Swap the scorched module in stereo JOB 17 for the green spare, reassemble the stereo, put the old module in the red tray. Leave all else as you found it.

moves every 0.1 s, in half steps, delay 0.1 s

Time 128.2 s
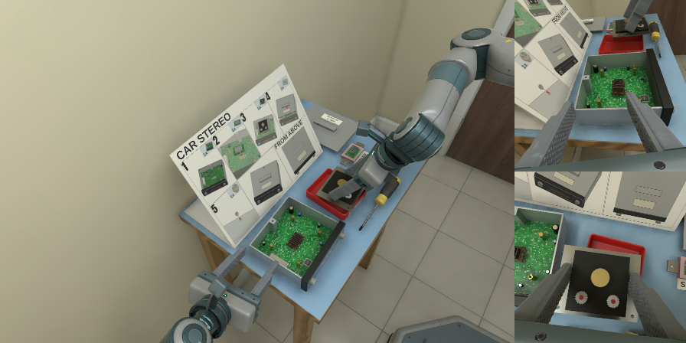C550 R546682389461587528559501580079e627622435 L489680336541547578588500453070e515661219

R620498597e666470548
R620498597e671466537
R618498597e673460527
R618498597
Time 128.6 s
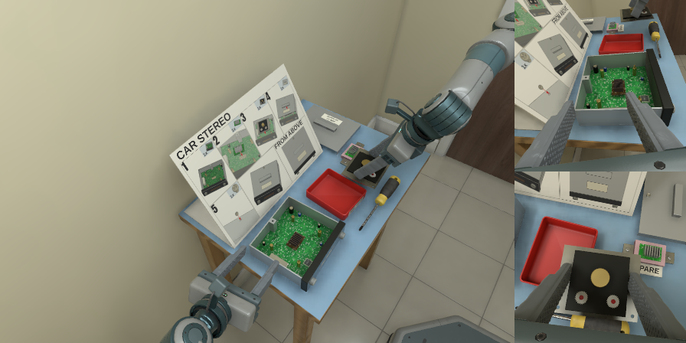C550 R564682405461587528559501580079e654617442 L489680336541547578588500453070e515661219

R618496597
R618498595
R611508590
R597524577
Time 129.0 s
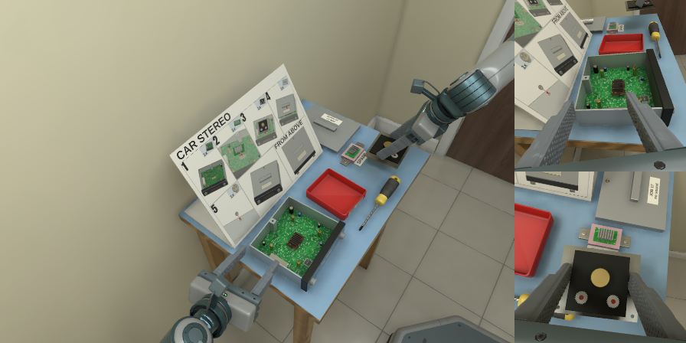C550 R582682421461588528559501580079e682610442 L489680337541547578588500453070e515661219

R570546555
R541566531
R518578514e503520495
R506580503e488526500
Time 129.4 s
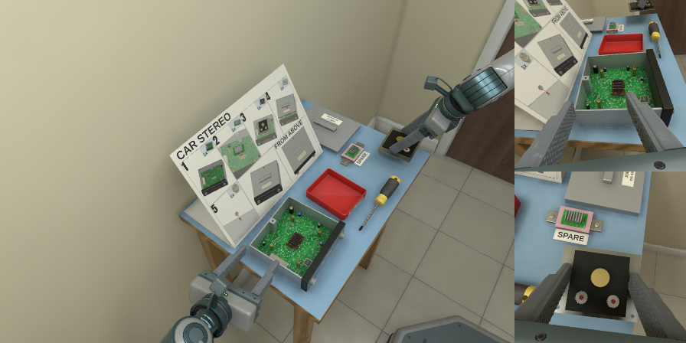C550 R591691428461588528559501580079e693610440 L489680337541547578588500453070e515661219

R504568499e484524500
R504552497e484520500
R503532495
R502514498
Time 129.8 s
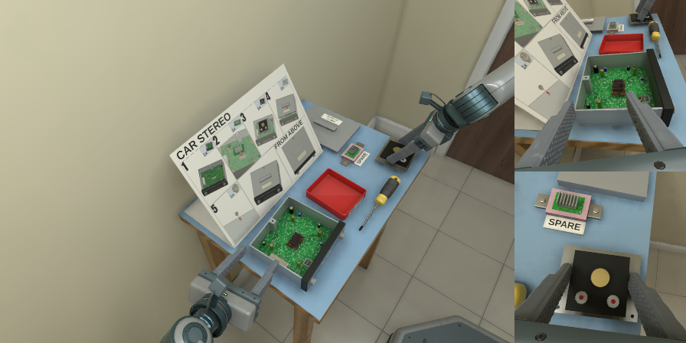C550 R591702428461588528559500580079e691613440 L489680337541547578588500453070e515661219

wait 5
R500496498
R499496496
hold
hold
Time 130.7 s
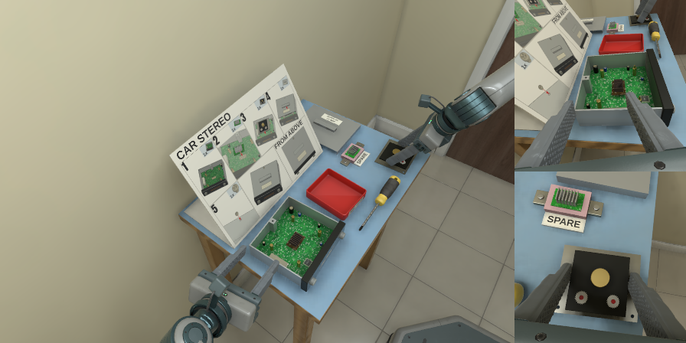C550 R591702428461588528559500580079e691613440 L489680337541547578588500453070e515661219

hold
hold
R500498498500500500515
hold
hold
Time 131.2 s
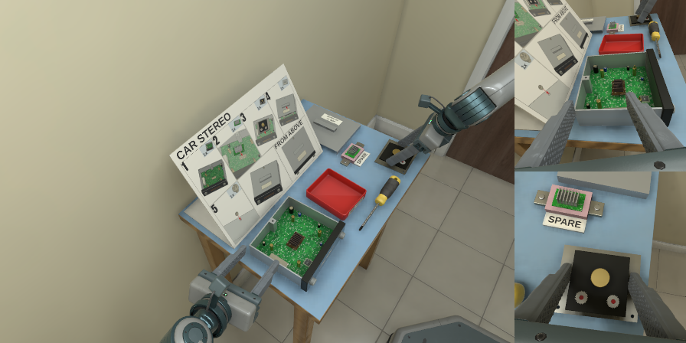C550 R591702428461588528559500580094e691613440 L489680337541547578588500453070e515661219

hold
R502480498
R502450498
R497418496500498500500
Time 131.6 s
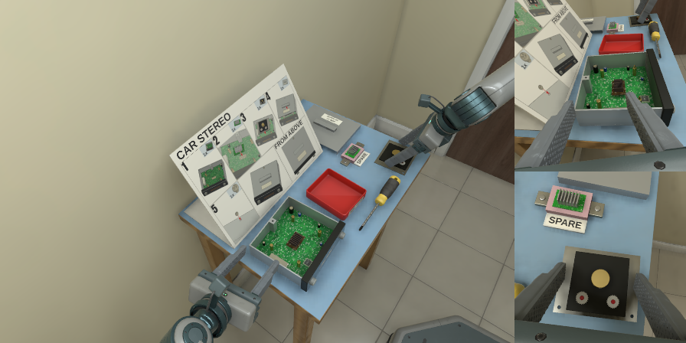C550 R591700428461588528560500580094e691612440 L489680337541547578588500453070e515661219

R491400491500494500500
R472406474500484500494
R445424449500470500500
R418450429500456500494e428498518
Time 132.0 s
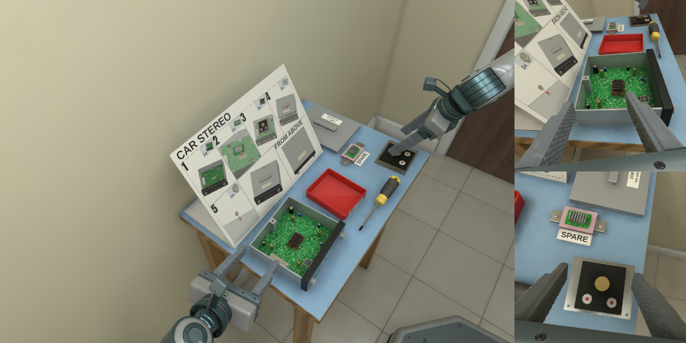C550 R587686425459588526554500584088e691608440 L489680337541547578588500453070e515661219

R399472413500448500500
R392488406500442500495 L508504503496504503500
R390494402500440500500 L526510511489508508500
R390496402500440500495e380514510 L541516519482514513500
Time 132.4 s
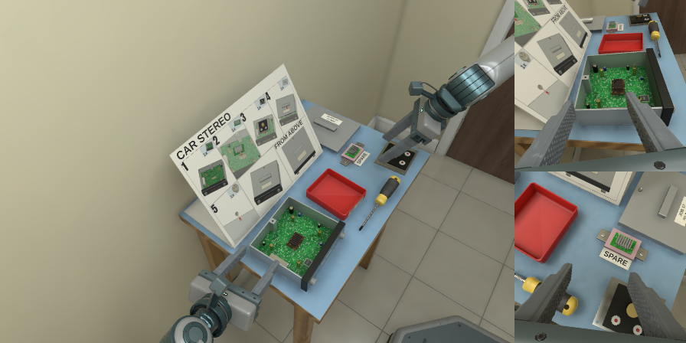C550 R571682411454588513527500596077e676610443 L490681337542549577588500452070e515661220

R390496402500440500500e374510505 L550520523478516515500
R390498402500440500494e373506501 L552524525476516515500
R389498400500438500500e370504496 L552524525474516516500
R389496400500438502495e371504489 L545520522480514513500
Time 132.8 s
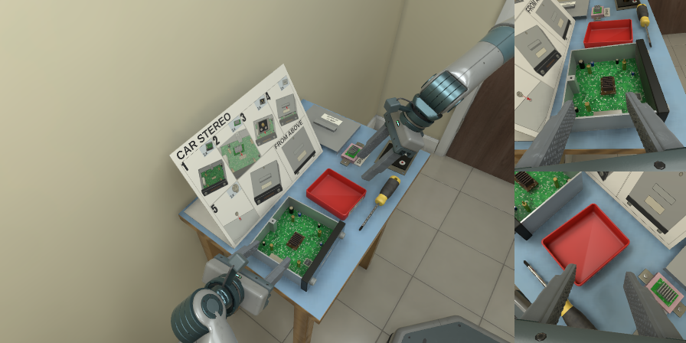C550 R554682396453588497494500600066e656611443 L498685341543561566583501445070e512659225

R391496400500438502500e371502483 L530512512485510510500
R394496402500440500494e365496476
R394496402500440500500e362494468 L506500499
R394496402500440500494
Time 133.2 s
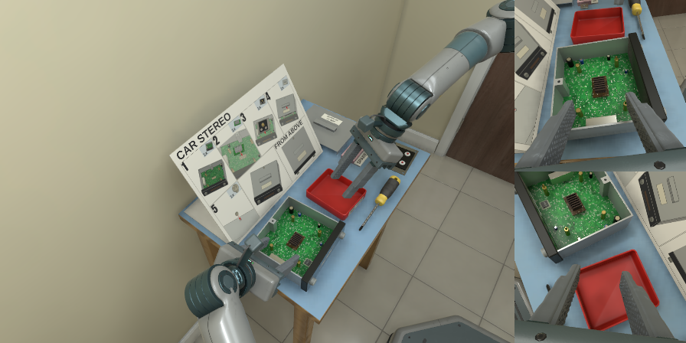C550 R536682380456588482462500592055e635611440 L501687343543567560581500441070e510658228

R396498401500440500500
R396498403500440502496
R398498405500440502500
R409506414500446502497
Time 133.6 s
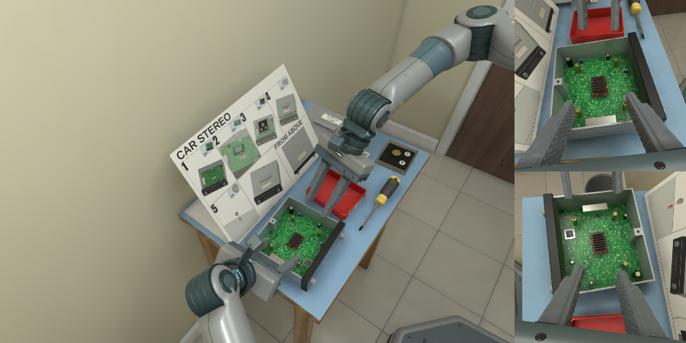C550 R520683365465588469434500575045e614611432 L501687343543567560581500441070e510658228

R428522429500456500500
R451528450500470500500
hold
R488508487
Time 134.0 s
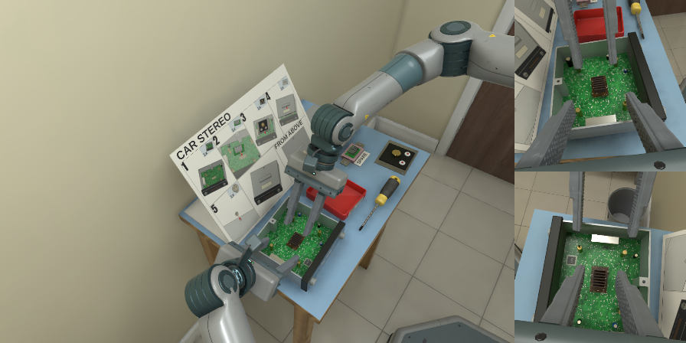C550 R510686355473588462420501560042e602614424 L501687343544567560581500441070e510658228

hold
hold
R502498500
hold
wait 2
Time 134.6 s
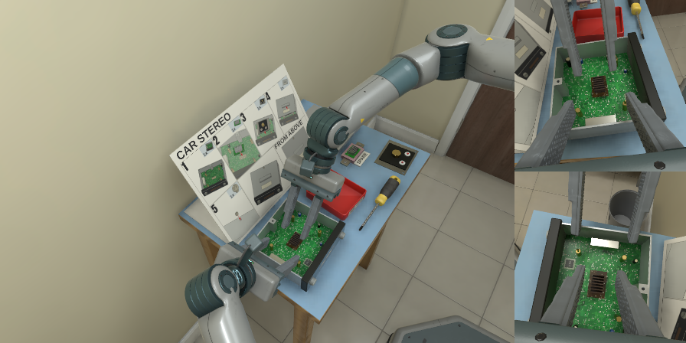C550 R510686355472588462420500560042e601614423 L501687343544567560581500441070e510658228

R504498501 L504498501
hold
hold
R504498501
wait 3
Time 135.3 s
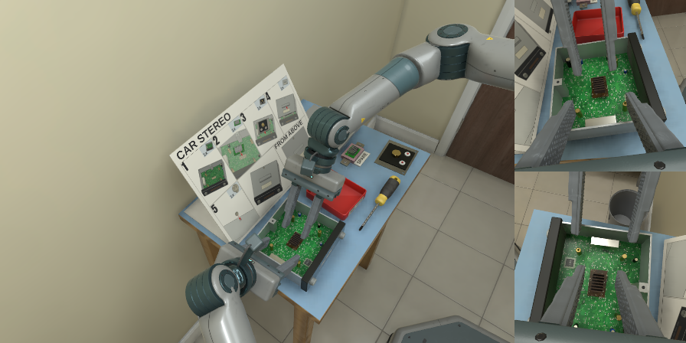C550 R510686355472588462420500560042e601614423 L502687343544567560581500441070e510658228

R502516500500498502500 L514514516
R502534498 L527530533
R502548498e497526490 L537544547500500498500
R502552498e494528489 L539548551
R500548500500498500500e494524489 L537546549
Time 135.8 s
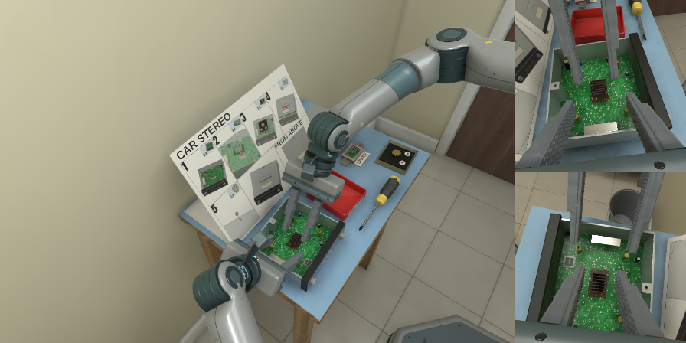C550 R510692355472588462419500559042e601618422 L505691348544567560581500441070e512661233

R502542498 L536544543
R502528498 L529536536
R502516500500500500460 L524530527
R502504500500500502460 L517524518
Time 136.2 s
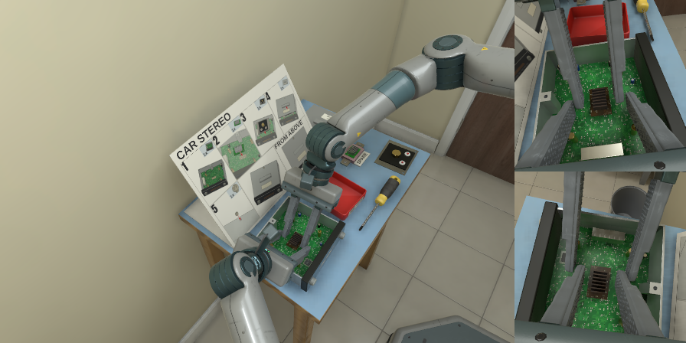C550 R510698355473588462419500558042e601620421 L510698355544567560581499441070e515664238

R502500500500500500463 L509520509
hold
R502498500500500500500 L502508500500500500500
hold
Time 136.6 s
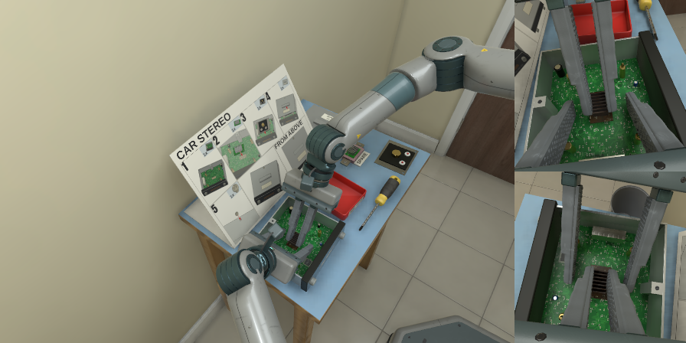C550 R510699355473588462419500558019e601621421 L511700357544566560581500441070e516665239

hold
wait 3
R502490500
R502482500
R502472500
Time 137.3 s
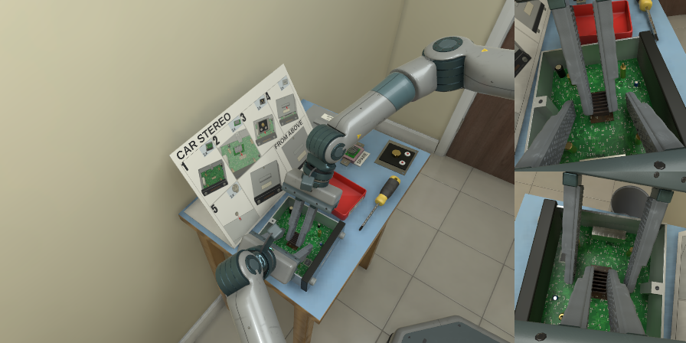C550 R510699355472588462419500558019e601621421 L511700357544566561581500441070e516666239

R502464500
R502456500
R502462500
R502482500
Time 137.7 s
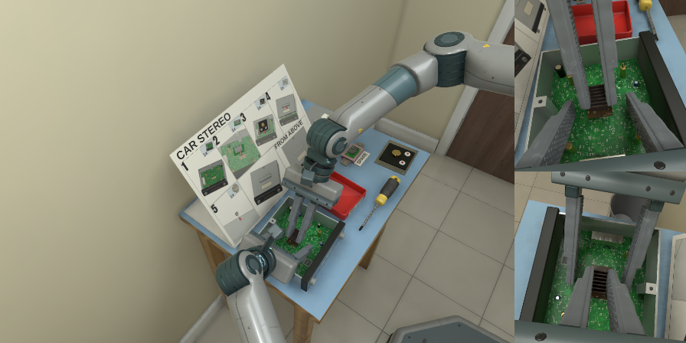C550 R510693355472588462419500558019e601618422 L511700357544566561581500441070e516665239

hold
hold
hold
hold
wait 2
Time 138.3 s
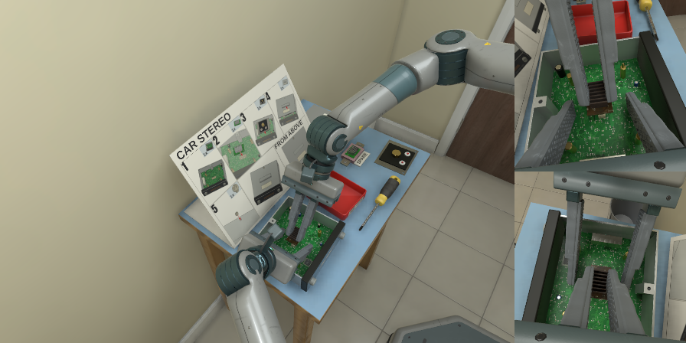C550 R510692355472588462419500558019e601617422 L511700357544566561581500441070e516665239

R502498498
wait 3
R500478500 L489484477
R502456502500502500500 L474458457
R510436511500506500500 L456432441502498500500
R523432523500510500500 L447418435506496497500
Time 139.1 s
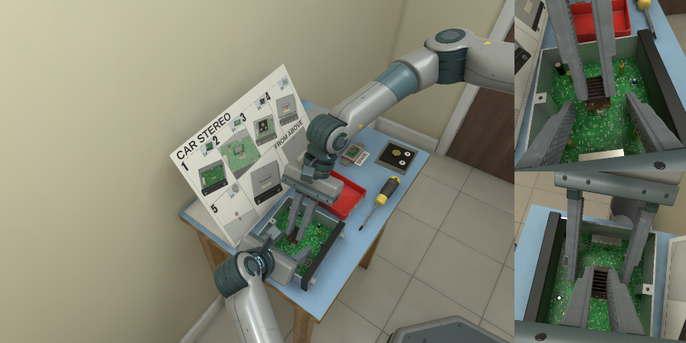C550 R510687355472588462419500559019e601614423 L508696352544566560581500441070e514663235

R545448550500520500500 L436422434513492492500
R565468578500530500500 L427432435522486485500
R580486596500538500500 L417444439530482480500
R587494603498542500500e617488559 L418452445532480480500
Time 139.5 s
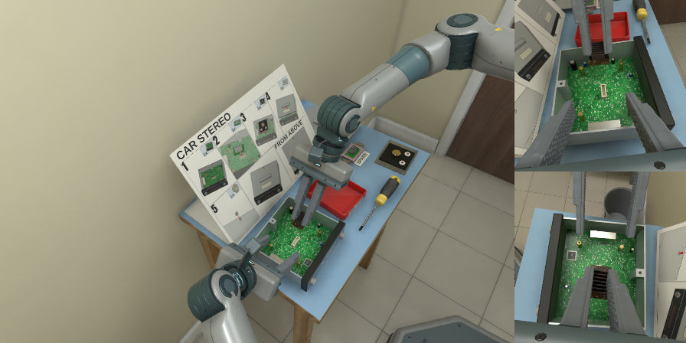C550 R516681363468588465426500568019e613610431 L498686343544560567584500445070e513661225

R591496605498544500500e622486554 L438466460524484485500
R591498605500544500500
R589504603500542500500
R582512596500540498500 L497498496502498500500
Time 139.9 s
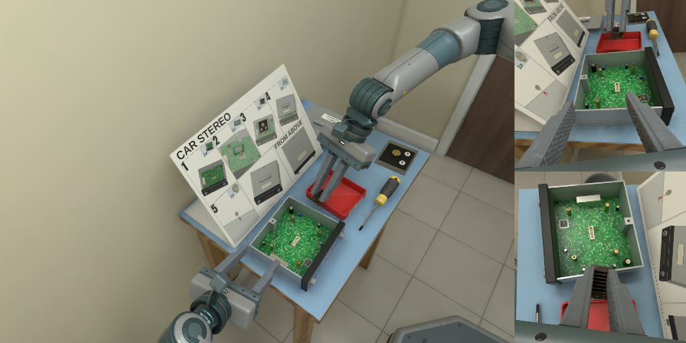C550 R529681380460588474444500583019e632608440 L489681337543547577588500452070e515661220

R563532574500530498500
R541546547500520498500
R521542521
R509526509
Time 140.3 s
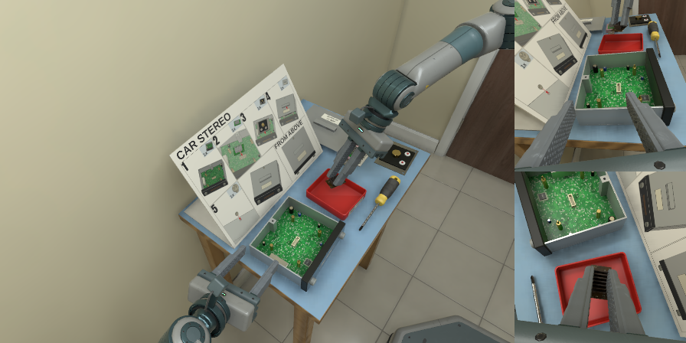C550 R539686391457588480458500591019e643611442 L489681337542547578588500452070e515662220

hold
hold
hold
R502518498
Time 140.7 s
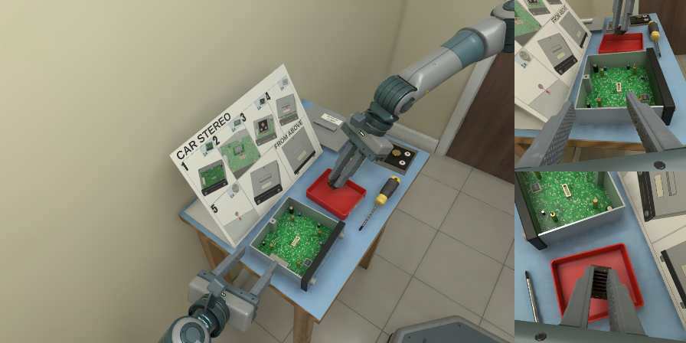C550 R539688392457588481459500591019e643612442 L489681337542547578588500452070e515662220

R503538495
R503552494 L502498500
R503554495502500502500e493528493
R501544496e493520495
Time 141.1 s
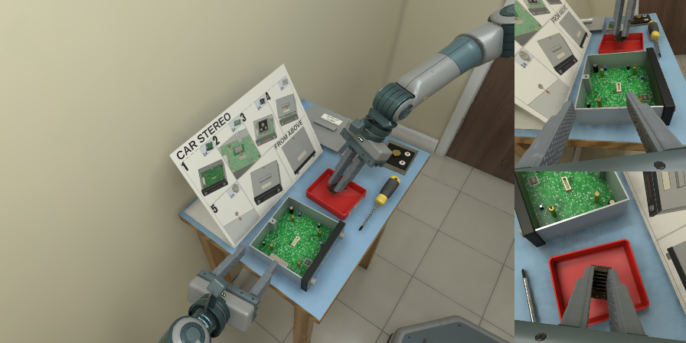C550 R539695392457588481459500591019e643615441 L489681337542547578588500452070e515662220

R502534498
R502522498
hold
hold
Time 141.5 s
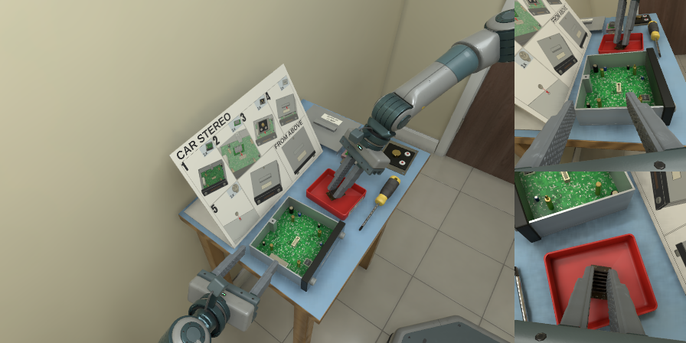C550 R539699391456588481459499591019e642617440 L489681337542547578588500452070e515662220

hold
R502498500
hold
R502498500500500500517
hold
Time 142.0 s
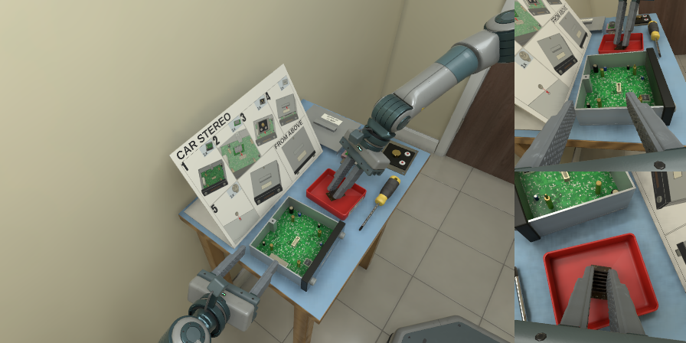C550 R539700391456588481459499591033e642617440 L489681337542547578588500452070e515662220

hold
hold
R502492500
R502464500
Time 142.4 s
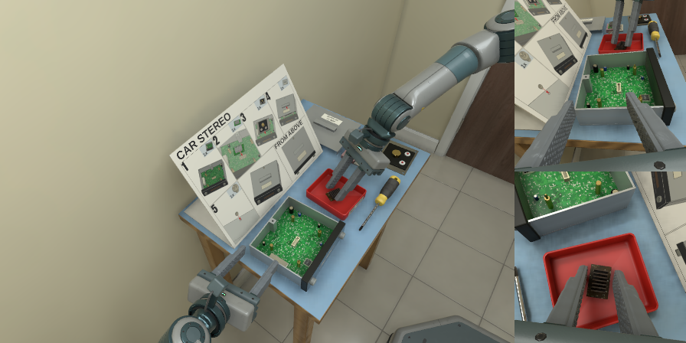C550 R539700392457588481459499591036e643617440 L489681337542547578588500452070e515662220

R502432502500502500500
R508410515500514500503
R518408532500528500506
R530432560500550502500e548472512
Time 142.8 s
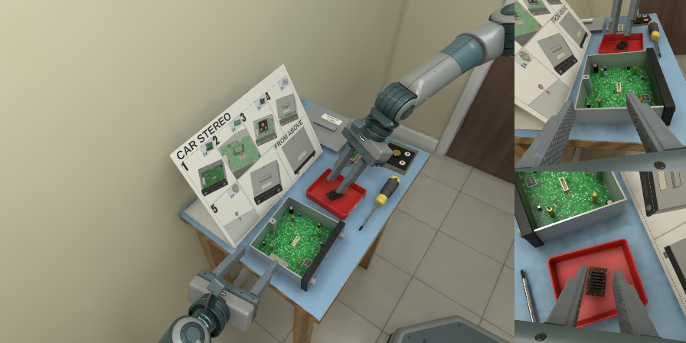C550 R540688394456588484465499594042e645612442 L489681337542547578588500452070e515662220

R542460585500566502503e560484510
R550484602500578502500e564496507
R553492610500584502504e559506504
R556496611501586504500e551508501
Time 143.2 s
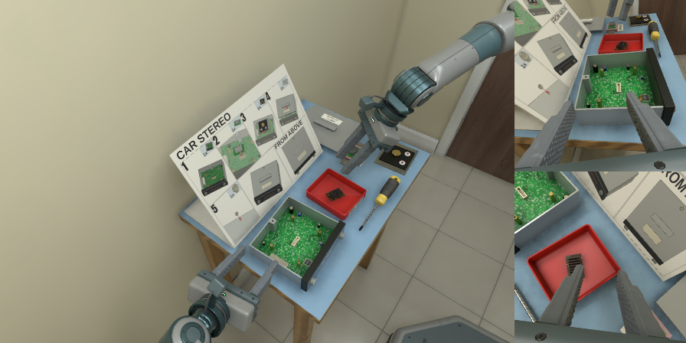C550 R547683408452588502502499600049e655610444 L489681337542547578588500452070e515662220

R557498609501588504503
R557500607501586504500
R556510601500580502500
R543530579500562502500
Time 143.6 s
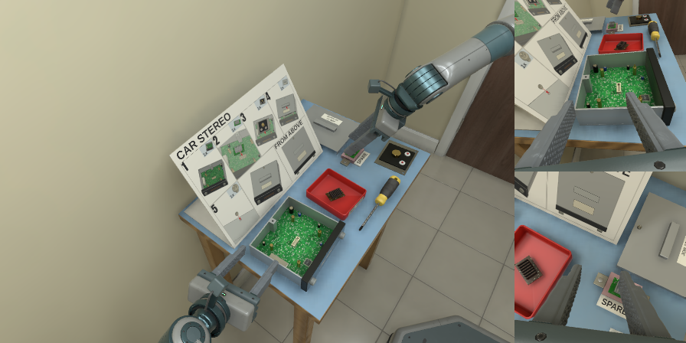C550 R555684425456587523547500588052e662612444 L489681337542547578588500452070e515662220

R531548552502542502500
R518544526502524500500
R510528511
hold
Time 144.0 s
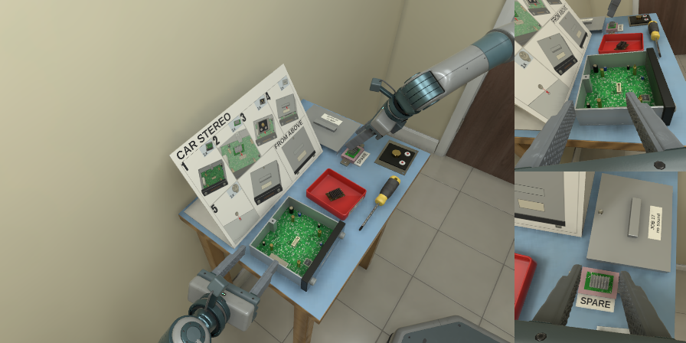C550 R559690432461587531562500578052e663616443 L489681337542547578588500452070e515662220

hold
hold
hold
R498518500e492504499
R496536501498502500500e488512498
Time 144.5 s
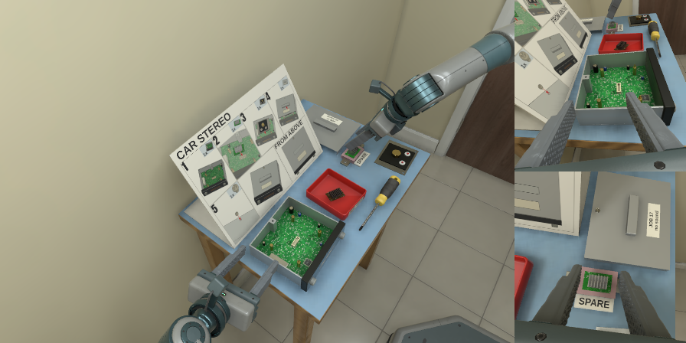C550 R559691432462587532563499578052e662616443 L489681337542547578588500452070e515662220

R496546501
R498542500
R500528498
R502514498
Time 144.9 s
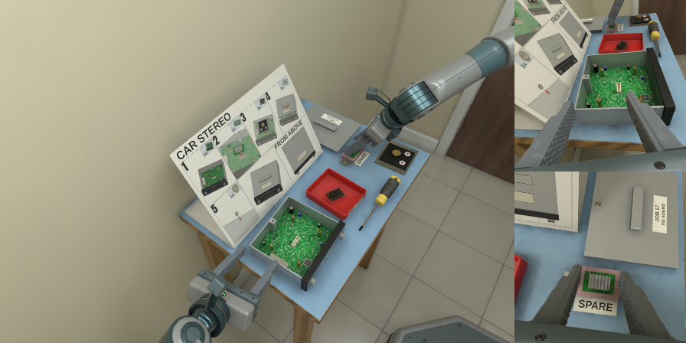C550 R558698433462587531564500577052e661619442 L489681337542547578588500452070e515662220

hold
hold
hold
R502498500500500500460
R502498500500500500460
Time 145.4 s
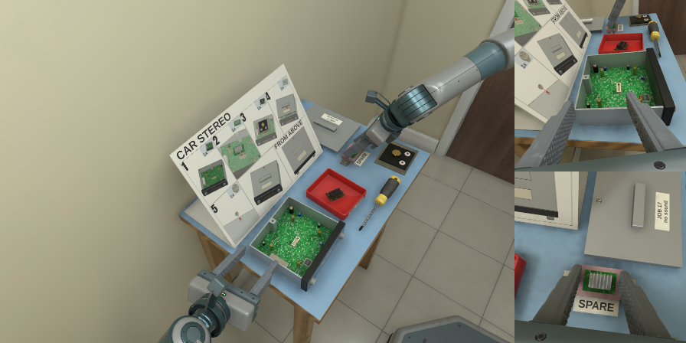C550 R558699432462587531564500577051e661620442 L489681337542547578588500452070e515662220

R502498500500500500463
hold
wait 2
R500472498
R500446498
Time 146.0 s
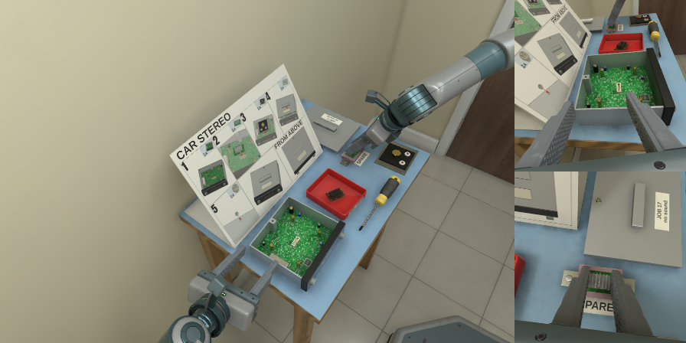C550 R559699433462587531564500577029e661619442 L489681337542547578588500452070e515662220

R499422496
R497414490
R484418472e473468506
R467430448500498500500e448476503
